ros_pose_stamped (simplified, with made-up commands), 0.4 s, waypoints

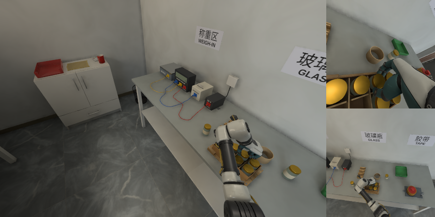R 490 -390 80, -2 0 -100, -3 -100 0, 37, tips 16 19 124, 24 72 125, 7 71 126, -10 43 56, -22 42 50. Base. Camera 88 3 705, 76 6 -65, 7 -100 0
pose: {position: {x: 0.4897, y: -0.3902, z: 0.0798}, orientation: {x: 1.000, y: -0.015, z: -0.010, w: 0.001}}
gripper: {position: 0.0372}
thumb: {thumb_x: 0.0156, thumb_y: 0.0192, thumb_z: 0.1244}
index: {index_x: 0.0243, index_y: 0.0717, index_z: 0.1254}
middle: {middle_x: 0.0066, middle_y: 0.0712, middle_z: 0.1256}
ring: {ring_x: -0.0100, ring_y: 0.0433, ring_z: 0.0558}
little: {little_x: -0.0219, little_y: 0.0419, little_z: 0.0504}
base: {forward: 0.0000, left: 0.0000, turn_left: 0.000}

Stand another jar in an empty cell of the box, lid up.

pose: {position: {x: 0.4895, y: -0.3902, z: 0.0769}, orientation: {x: 1.000, y: -0.015, z: -0.009, w: 0.001}}
gripper: {position: 0.0226}
thumb: {thumb_x: 0.0162, thumb_y: 0.0371, thumb_z: 0.1212}
index: {index_x: 0.0229, index_y: 0.0619, index_z: 0.1236}
middle: {middle_x: 0.0064, middle_y: 0.0624, middle_z: 0.1232}
ring: {ring_x: -0.0102, ring_y: 0.0435, ring_z: 0.0557}
little: {little_x: -0.0215, little_y: 0.0419, little_z: 0.0503}
